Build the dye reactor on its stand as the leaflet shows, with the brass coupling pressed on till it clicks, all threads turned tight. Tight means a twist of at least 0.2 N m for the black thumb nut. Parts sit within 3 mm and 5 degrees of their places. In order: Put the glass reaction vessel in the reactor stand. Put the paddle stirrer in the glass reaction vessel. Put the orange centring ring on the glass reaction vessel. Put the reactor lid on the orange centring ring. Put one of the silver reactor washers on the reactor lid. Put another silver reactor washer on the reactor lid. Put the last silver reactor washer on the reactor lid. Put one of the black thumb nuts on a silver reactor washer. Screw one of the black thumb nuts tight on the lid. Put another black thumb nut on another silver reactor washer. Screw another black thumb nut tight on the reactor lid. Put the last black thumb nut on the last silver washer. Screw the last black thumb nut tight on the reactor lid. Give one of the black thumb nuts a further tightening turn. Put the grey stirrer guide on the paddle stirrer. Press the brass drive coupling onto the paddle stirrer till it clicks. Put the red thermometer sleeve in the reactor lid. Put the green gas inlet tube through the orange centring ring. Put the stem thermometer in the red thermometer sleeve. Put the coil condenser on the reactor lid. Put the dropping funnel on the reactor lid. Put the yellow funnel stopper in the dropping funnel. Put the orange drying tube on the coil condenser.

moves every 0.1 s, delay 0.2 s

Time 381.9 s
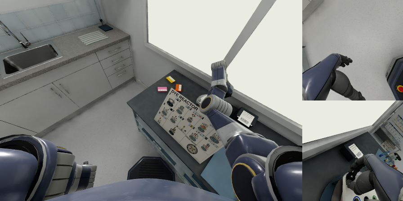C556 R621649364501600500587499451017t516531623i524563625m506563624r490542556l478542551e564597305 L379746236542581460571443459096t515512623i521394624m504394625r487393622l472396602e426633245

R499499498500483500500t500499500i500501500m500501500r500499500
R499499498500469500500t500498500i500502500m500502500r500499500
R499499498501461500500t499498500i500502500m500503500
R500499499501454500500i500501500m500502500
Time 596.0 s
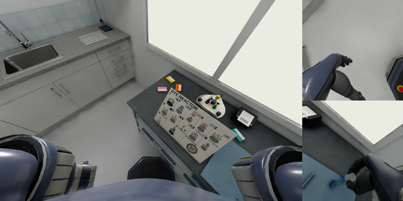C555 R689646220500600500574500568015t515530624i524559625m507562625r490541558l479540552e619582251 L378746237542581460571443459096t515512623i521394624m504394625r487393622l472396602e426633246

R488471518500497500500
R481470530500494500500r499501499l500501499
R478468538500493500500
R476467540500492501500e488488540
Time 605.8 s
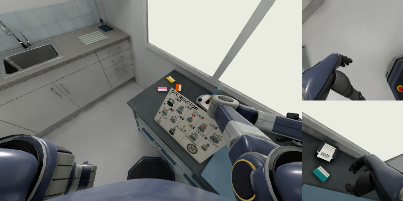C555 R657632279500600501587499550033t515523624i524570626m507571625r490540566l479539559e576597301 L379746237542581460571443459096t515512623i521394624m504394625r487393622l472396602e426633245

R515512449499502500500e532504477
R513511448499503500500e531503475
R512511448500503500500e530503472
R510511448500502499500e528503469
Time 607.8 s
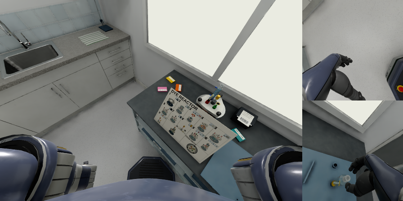C555 R675650202500600500592500538033t515523624i524570626m507571625r490540566l479539559e612597253 L378746237542581460571443459096t515512623i521394624m504394625r487393622l472396602e426633246

R498512500
R498512500
R498508500
R499503500
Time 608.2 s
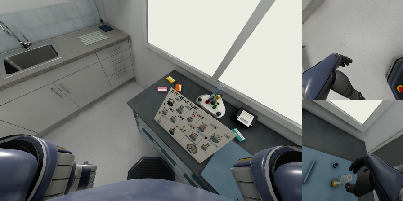C555 R674654202500600500592500538033t515523624i524570626m507571625r490540566l479539559e611599252 L378746237542581460571443459096t515512623i521394624m504394625r487393622l472396602e426633246

hold
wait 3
R499499500
R498499501
hold
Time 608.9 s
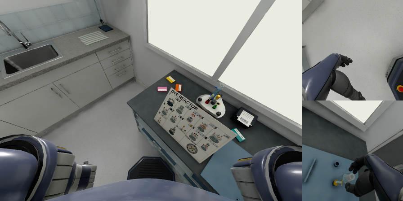C555 R674656202500600500592500538033t515523624i524570626m507571625r490540566l479539559e611600253 L378746237542581460571443459096t515512623i521394624m504394625r487393622l472396602e426633246

R499500500
hold
hold
Rt500505500i500494500m500495500
hold
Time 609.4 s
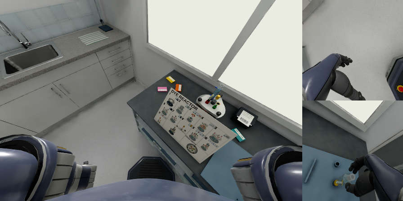C555 R674656203500600500592500538033t515523624i524570626m507571625r490540566l479539559e611600253 L378746237542581460571443459096t515512623i521394624m504394625r487393622l472396602e426633246

Ri500494500m500494500
Rt500504500i500494500m500494500
Rt500504500i500494500m500494500
Rt500504500i500493500m500494500
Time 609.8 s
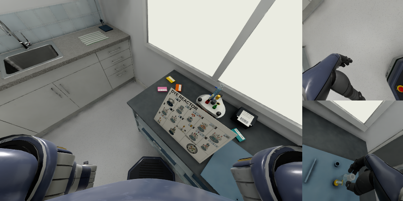C555 R674656203500600500592500538021t515528624i524563626m507564626r490540566l479539559e611600253 L378746237542581460571443459096t515512623i521394624m504394625r487393622l472396602e426633246

Rt500504500i499493500m500494500
Rt500499500i499493499m500499499
Rt500501499i499497499m500498499
Rt500508498i499497498m499496498l500500499
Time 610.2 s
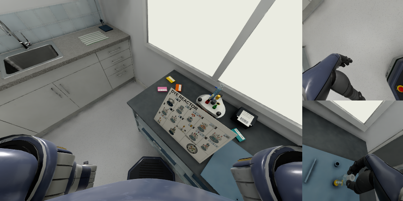C555 R674656203500600500592500538013t515529625i524556626m507559626r490540566l479539559e611600253 L378746237542581460571443459096t515512623i521394624m504394625r487393622l472396602e426633246

Rt501514496i499497498m499494498r500500497l500500497
Rt501513497l501500497
R499495499i499496499r500500497
R499487499t501510498i499495499r500500497l501501497e504493503
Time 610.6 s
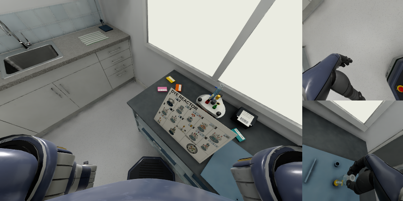C555 R674656203500600500592500538011t515531624i524556625m506559625r490540563l479539557e611600253 L378746237542581460571443459096t515512623i521394624m504394625r487393622l472396602e426633246

R500482500
R499482501
R499487500t500510497m500494497r500501497l500500498
R499494500t500512497i499495498m500493497l500500498
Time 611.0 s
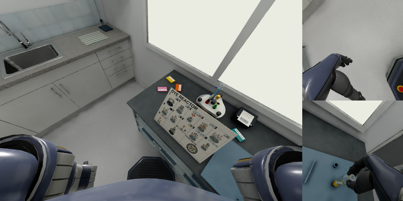C555 R674650203500600500592500538011t515531625i524555626m506559626r490540561l479540554e612597254 L378746237542581460571443459096t515512623i521394624m504394625r487393622l472396602e426633246

Rt500513496i499494498r500501497l500500498
Rt501515495i499494497m500492496l500501498
Rr500501498
R500498505
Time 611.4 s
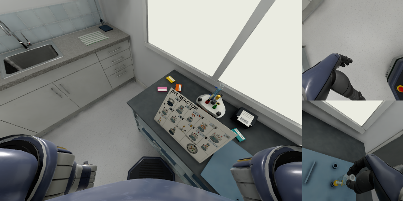C555 R674648203500600500592500538010t515532624i524555625m506559626r490541557l479540552e613597254 L378746237542581460571443459096t515512623i521394624m504394625r487393622l472396602e426633246

R501496515t501514496i499495498m499491496r499501499l500501499
R501493528
R502491541e490499534
R503489549r500502500e487497539
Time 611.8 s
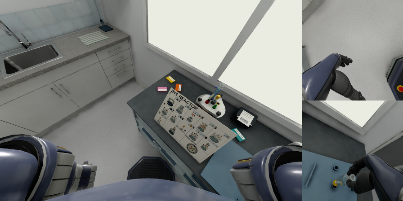C555 R674647209500600500592500538010t515532624i524555625m506559625r490542556l478542551e611597260 L378746237542581460571443459096t515512623i521394624m504394625r487393622l472396602e426633246

R503488553500501500500e483498539
R503488554e481499537
R503488553e480497535
R503487553e480496532
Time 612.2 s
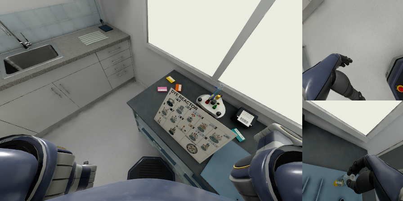C555 R676642235500600500593500537009t515532624i524555625m506559625r490543556l478542550e604597276 L378746237542581460571443459096t515512623i521394624m504394625r487393622l472396602e426633245

R503487554e479495530
R501487554500501500500e478495528
R498487553e476495527
R494487552e475495525
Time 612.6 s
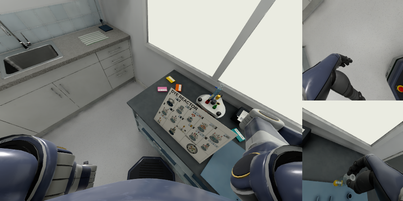C555 R678637256500600500593500537009t515532624i524555625m506559625r490543556l478542550e595595289 L378746237542581460571443459096t515512623i521394624m504394625r487393622l472396602e426633246

R491486552e473494524
R487486552500501500500e471495522
R483486550e469496520
R480486548e468496518
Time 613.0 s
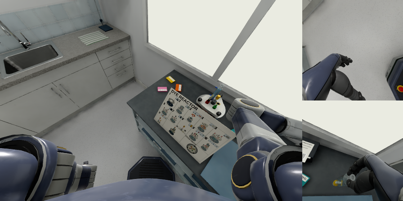C555 R674632279500600500593500536009t515532624i524555625m506559625r490543556l478542550e583592300 L378746237542581460571443459096t515512623i521394624m504394625r487393622l472396602e426633245

R476486547e466496517
R473487546t499513496i499496499m500490495e464497515
R469487544500501500500e463497512
R466487541e461497510
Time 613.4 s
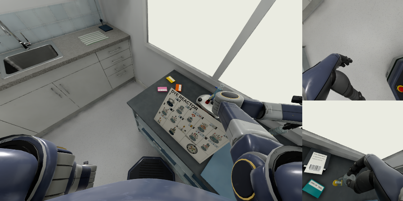C555 R664626301500600500594500535008t516533624i524553624m506559625r490543556l478542550e569591307 L378746237542581460571443459096t515512623i521394624m504394625r487393622l472396602e426633245

R463487539
R462487537
R460487535
R459488534500501501500
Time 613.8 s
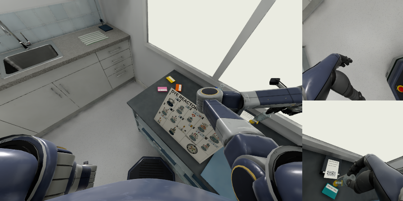C556 R649620319500600499594500535008t516533624i524553625m506559625r490543556l478542550e551590310 L379746236542581460571443459096t515512623i521394624m504394625r487393622l472396602e426633245

R459488534e463495499
R459488534i499498500m499489495e464495497
R459488534500500500500e469496495
R461490533e474496495
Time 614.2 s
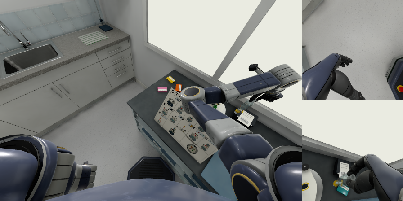C556 R631615334500600500594500533009t516533624i524553625m506559625r490543556l478542550e535589310 L379746236542581460571443459096t515512623i521394624m504394625r487393622l472396602e427633245

R464492530
R473499522500501500500
R486509512
R496511503500500501500
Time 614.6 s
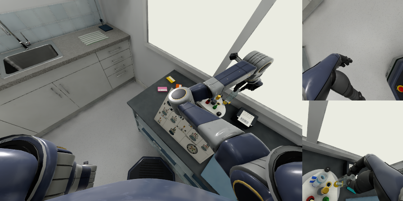C556 R616613347501600499594500533009t516533624i524554626m506559625r490543556l478542550e526589307 L379746236542581460571443459096t515512623i521394624m504394625r487393622l472396602e427633245

R500506499
R501501499
hold
hold
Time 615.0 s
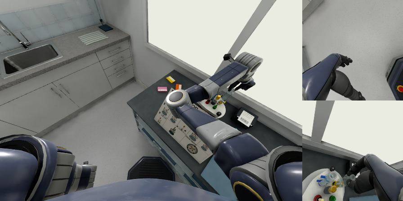C556 R614616349500600499595500533009t516533624i524554626m506559625r490543556l478542550e525590306 L379746236542581460571443459096t515512623i521394624m504394625r487393622l472396602e426633245

hold
hold
R502499498
Rt498512496
hold
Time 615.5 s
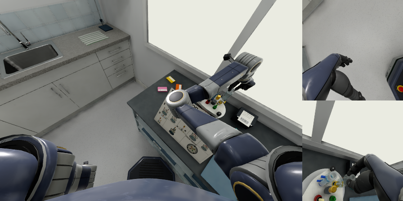C556 R614616349500600499594500533009t516533624i524554626m506559625r490543556l478542550e525590306 L379746236542581460571443459096t515512623i521394624m504394625r487393622l472396602e427633245

hold
R500500498501500499500
R500500498502500499500
R500499499503500499500
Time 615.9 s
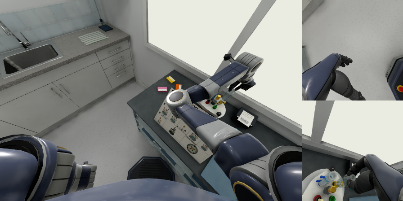C556 R614616348500600499594500533009t515533624i524553625m506559625r490543556l478542550e525591306 L379746236542581460571443459096t515512623i521394624m504394625r487393622l472396602e426633245

R500499500503500499500
hold
hold
hold
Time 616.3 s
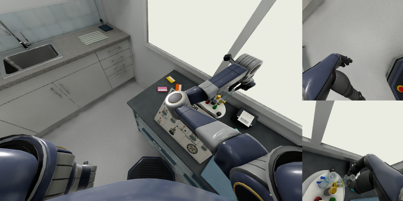C556 R614616349502600503594497533009t515533624i524553625m506559625r490543556l478542550e524592305 L379746236542581460571443459096t515512623i521394624m504394625r487393622l472396602e427633245

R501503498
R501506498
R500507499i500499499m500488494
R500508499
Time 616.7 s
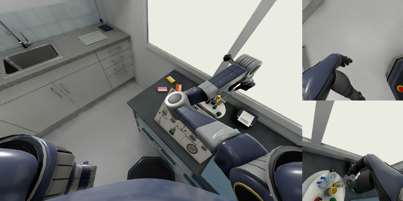C556 R614617348502600503595497533009t515533624i524553625m506559625r490543556l478542550e524592305 L379746236542581460571443459096t515512623i521394624m504394625r487393622l472396602e427633245

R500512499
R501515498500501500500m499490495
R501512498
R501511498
